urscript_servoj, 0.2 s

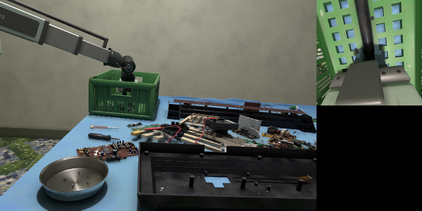R joints -23 72 110 110 25 -62 -70, 694 356 37, 5 42 -91, 99 -12 0, 30. Camera 746 -846 342, 9 96 -26, 99 -7 8
servoj([-0.3959, 1.2606, 0.110, 0.110, 0.4306, -1.0770, -1.2294])
rq_move(172)

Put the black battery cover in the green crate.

servoj([-0.3959, 1.2579, 0.111, 0.111, 0.4310, -1.0743, -1.2299])
rq_move(118)
